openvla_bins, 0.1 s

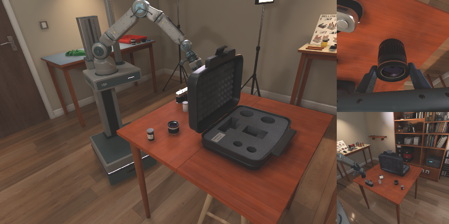R 225 -230 1360, 50 82 26, 37 -48 79, 59. Base. Camera 1342, -7 -87 -49

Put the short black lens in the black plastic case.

112 121 126 128 127 127 114 128 128 128
